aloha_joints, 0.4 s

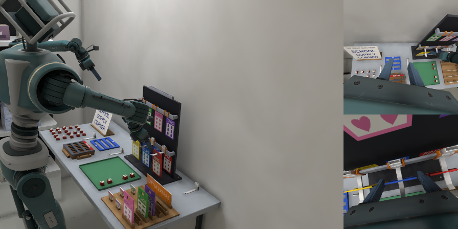R joints 70 15 -104 80 41 -62 85, 549 -33 129, 50 0 -87, 0 -100 0, 88. L joints 110 86 -99 127 -98 67 -152, 441 326 416, 55 -15 -82, -26 -97 0, 40. Torso joints 485. Base. Camera -289 -1354 866, 56 76 -34, 82 -57 7
[1.921, 1.501, -1.730, 2.214, -1.716, 1.166, -2.646, 0.36, 1.228, 0.254, -1.821, 1.391, 0.718, -1.080, 1.481, 0.80, 0.485, 0.000, 0.000, 0.000]

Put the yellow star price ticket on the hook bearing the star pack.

[1.888, 1.523, -1.753, 2.205, -1.743, 1.120, -2.671, 0.36, 1.241, 0.281, -1.822, 1.480, 0.705, -1.127, 1.521, 0.80, 0.485, 0.000, 0.000, 0.000]
